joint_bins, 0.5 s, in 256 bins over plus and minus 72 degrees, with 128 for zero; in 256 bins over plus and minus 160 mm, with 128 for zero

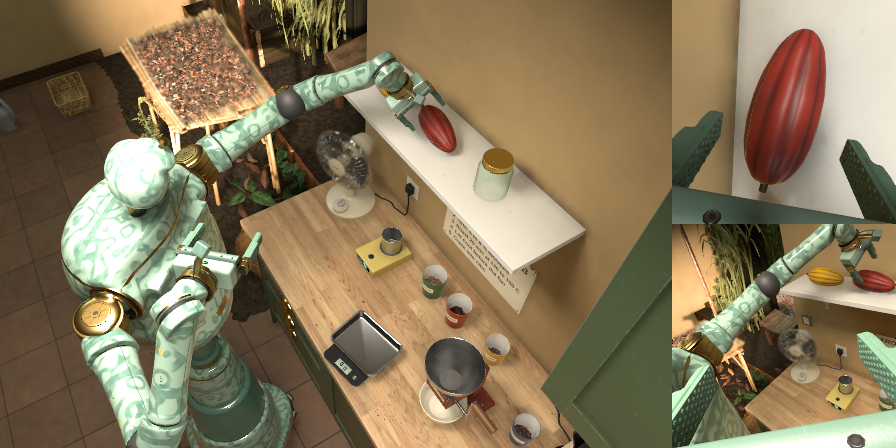R joints 86 46 -29 117 -73 74 -26, 285 -84 931, -1 98 -21, 100 1 3, 110. L joints 109 53 -78 55 -146 104 -90, 584 549 769, 52 28 -81, -66 -47 -59, 93. Torso joints 759. Camera 685 -661 1787, -18 60 -78, 97 26 -3

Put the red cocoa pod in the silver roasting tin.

128 128 128 128 128 128 128 255 121 125 131 120 131 118 129 216 128
